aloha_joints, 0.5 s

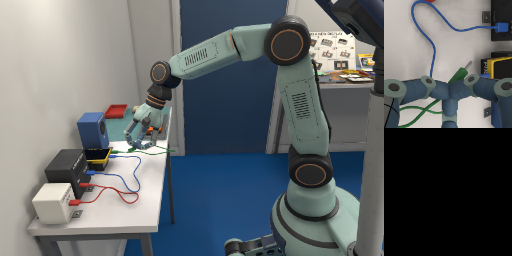R joints 21 0 103 34 49 -6, 508 -83 85, 43 22 -88, 79 -57 24, 0, tips 0 -4 133, 7 4 131, -6 5 134. Torso joints 72. Base. Camera 352 607 516, -3 -88 -47, -100 4 -2
[0.368, 0.004, 1.790, 0.598, 0.863, -0.108, 0.00, 0.000, -0.004, 0.133, 0.007, 0.004, 0.131, -0.006, 0.005, 0.134, 0.072, 0.000, 0.000, 0.000]

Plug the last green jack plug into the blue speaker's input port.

[0.462, 0.152, 1.678, 0.503, 0.655, 0.322, 0.19, 0.000, 0.018, 0.111, -0.017, -0.010, 0.104, 0.023, -0.014, 0.098, 0.072, 0.000, 0.000, 0.000]
